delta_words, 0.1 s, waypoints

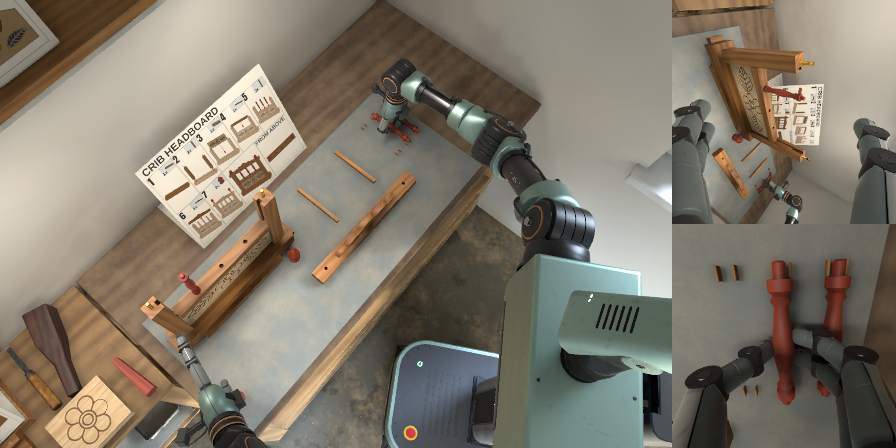R 162 1378 845, 0 100 0, 65 0 76, 13, tips 0 -16 145, 12 14 146, -12 14 146. L -244 1014 115, -45 58 68, -32 -82 48, 126, tips 0 75 145, 12 -74 147, -12 -74 147. Base. Camera 1415, 0 93 36, 100 0 0

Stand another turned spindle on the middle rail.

R left 27 up 30 near 29 tipnear 4 ccw 3 tipleft 4 close 13t500519491i500484493m500484493 L right 0 tipaway 0t500500500i500500500m500500500 B500500500
